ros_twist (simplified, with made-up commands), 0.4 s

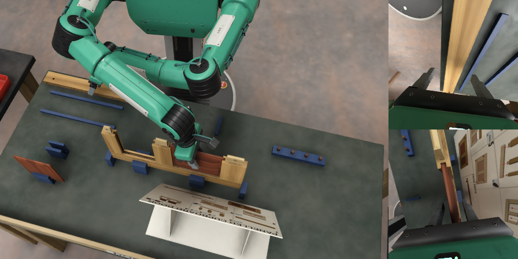R 652 142 191, 4 25 -97, 99 -16 0, 45. L 318 -285 58, -7 -42 -91, 99 -16 0, 92. Base. Camera 1111 188 1244, -47 -6 -88, -11 99 -1

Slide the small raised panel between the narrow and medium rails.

right_twist: {linear: {x: 0.001, y: -0.003, z: 0.083}, angular: {x: 0.00, y: 0.00, z: 0.00}}
right_gripper: {position: 0.045}
left_twist: {linear: {x: 0.000, y: 0.000, z: 0.000}, angular: {x: 0.00, y: 0.00, z: 0.00}}
left_gripper: {position: 0.092}
cmd_vel: {linear: {x: 0.000, y: 0.000}, angular: {z: 0.000}}
